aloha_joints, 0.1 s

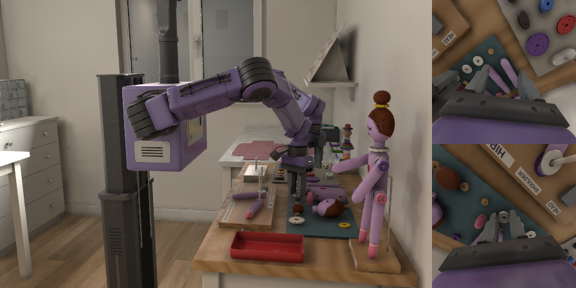R joints 112 1 56 90 -46 -69 44, 449 53 38, 1 0 -100, -77 64 0, 27. L joints 121 42 49 105 -49 -80 29, 495 200 87, 0 0 -100, 70 72 0, 62. Torso joints 679. Base. Camera 451 -1228 438, -20 96 -19, 98 20 -2
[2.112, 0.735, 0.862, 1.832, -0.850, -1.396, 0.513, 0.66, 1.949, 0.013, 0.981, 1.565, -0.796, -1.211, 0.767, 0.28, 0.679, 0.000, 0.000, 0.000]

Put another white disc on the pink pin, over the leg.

[2.083, 0.639, 0.874, 1.745, -0.775, -1.401, 0.621, 0.66, 2.020, 0.095, 1.029, 1.698, -0.779, -1.261, 0.745, 0.00, 0.680, 0.000, 0.000, 0.000]
